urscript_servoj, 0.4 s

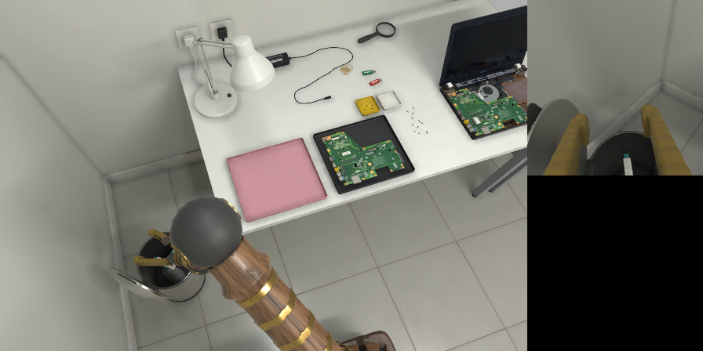R joints -29 53 118 156 45 4, 812 538 581, 51 61 -61, 77 -64 1, 86. Camera 299 256 1980, 42 -14 -89, -31 -95 0
servoj([-0.4999, 0.9335, 2.0636, 2.7192, 0.7792, 0.0651])
rq_move(98)

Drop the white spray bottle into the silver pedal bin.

servoj([-0.5004, 0.8836, 2.0759, 2.7043, 0.7461, 0.0844])
rq_move(92)
